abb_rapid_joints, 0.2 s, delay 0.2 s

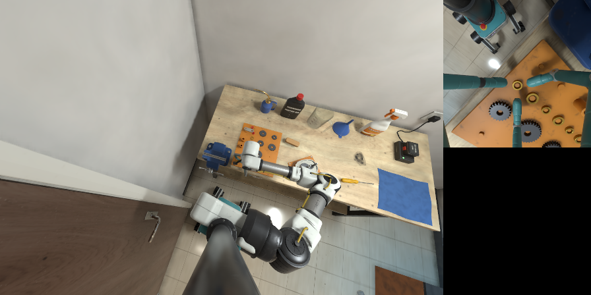R joints 63 25 -97 126 59 -90 79, 357 30 5, 0 0 -100, 91 40 0, 36, tips 0 -24 167, 21 12 168, -21 12 167. Torso joints 497. Base. Camera 26 21 1096, 32 17 -93, 46 -89 0
MoveAbsJ [62.5,24.6,-97.4,125.5,58.6,-90.2,78.7], vmax, fine, tool0;
g_MoveTo 35.6;
Set_thumb [0.0,-24.3,167.3];
Set_index [20.8,12.2,167.5];
Set_middle [-20.9,12.3,167.2];
Set_torso [496.8];
Set_base [0.0,0.0,0.0];

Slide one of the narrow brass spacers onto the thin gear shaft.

MoveAbsJ [61.6,24.7,-98.2,124.2,57.2,-89.1,77.9], vmax, fine, tool0;
g_MoveTo 26.1;
Set_thumb [0.0,-19.3,167.3];
Set_index [16.8,9.3,167.5];
Set_middle [-17.0,9.4,167.2];
